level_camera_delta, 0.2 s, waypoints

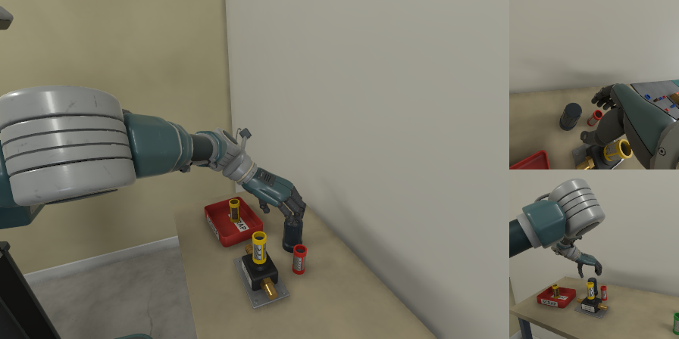R 61 390 523, 19 96 19, 93 -12 -35, 62, tips 15 8 125, 21 85 126, 4 85 125, -13 86 122, -27 88 109. Base. Camera 535, -1 46 89, 100 1 0

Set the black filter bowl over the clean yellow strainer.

R517506518489484507499t500500500i500500500m500501500r500500500l500500500 B500500500
